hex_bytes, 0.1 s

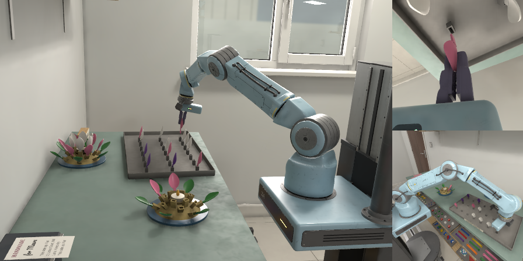R -47 417 1643, -15 99 1, -99 -15 2, 2. Base. Camera 508, 1 27 96, 100 -4 0

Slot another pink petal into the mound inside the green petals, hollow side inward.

82581A799800800800FFF800800800
